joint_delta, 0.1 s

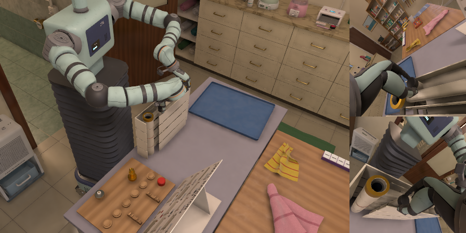R joints 70 45 -65 75 154 -111 -61, 453 -151 1098, 0 0 -100, -74 67 0, 15, tips 13 19 105, 13 58 105, 5 37 62. L joints 75 29 -72 98 77 -110 128, 495 14 1099, 1 -1 -100, -98 -18 0, 14, tips 13 -21 105, 12 -59 106, 5 -36 62. Torso joints 408. Base. Camera 821 -1034 1968, -23 68 -69, 93 36 4

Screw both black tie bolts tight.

R494511503515486530524485t501507498i501495498m500500498 L495508505506489525449495t500498500i500504500m500500500 B500500500
